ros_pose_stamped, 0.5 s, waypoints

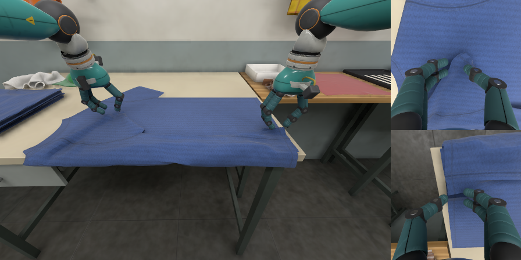R 568 -233 820, 0 1 -100, -1 100 1, 29, tips 0 -24 146, 12 22 147, -12 22 147. L 647 272 825, 29 -1 -96, 1 -100 2, 29, tips 0 23 146, 12 -22 147, -12 -22 147. Base. Head 0 35. Camera 196 0 1058, 81 0 -58, 0 -100 0
right_pose: {position: {x: 0.5678, y: -0.2335, z: 0.8203}, orientation: {x: -0.004, y: 1.000, z: 0.003, w: 0.002}}
right_gripper: {position: 0.0287}
right_thumb: {thumb_x: 0.0000, thumb_y: -0.0236, thumb_z: 0.1457}
right_index: {index_x: 0.0115, index_y: 0.0222, index_z: 0.1469}
right_middle: {middle_x: -0.0115, middle_y: 0.0222, middle_z: 0.1469}
left_pose: {position: {x: 0.6468, y: 0.2718, z: 0.8251}, orientation: {x: 0.989, y: 0.008, z: 0.147, w: 0.008}}
left_gripper: {position: 0.0286}
left_thumb: {thumb_x: 0.0000, thumb_y: 0.0234, thumb_z: 0.1457}
left_index: {index_x: 0.0115, index_y: -0.0223, index_z: 0.1467}
left_middle: {middle_x: -0.0115, middle_y: -0.0222, middle_z: 0.1470}
base: {forward: 0.0000, left: 0.0000, turn_left: 0.000}
head: {pan: -0.001, tilt: 0.619}

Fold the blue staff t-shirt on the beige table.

right_pose: {position: {x: 0.5945, y: -0.2328, z: 0.8866}, orientation: {x: -0.004, y: 1.000, z: 0.003, w: 0.002}}
right_gripper: {position: 0.0309}
right_thumb: {thumb_x: 0.0000, thumb_y: -0.0246, thumb_z: 0.1457}
right_index: {index_x: 0.0115, index_y: 0.0236, index_z: 0.1469}
right_middle: {middle_x: -0.0115, middle_y: 0.0237, middle_z: 0.1469}
left_pose: {position: {x: 0.6313, y: 0.2718, z: 0.8917}, orientation: {x: 0.995, y: 0.005, z: 0.104, w: 0.007}}
left_gripper: {position: 0.0311}
left_thumb: {thumb_x: 0.0000, thumb_y: 0.0244, thumb_z: 0.1457}
left_index: {index_x: 0.0115, index_y: -0.0233, index_z: 0.1467}
left_middle: {middle_x: -0.0115, middle_y: -0.0236, middle_z: 0.1469}
base: {forward: -0.0002, left: 0.0000, turn_left: 0.000}
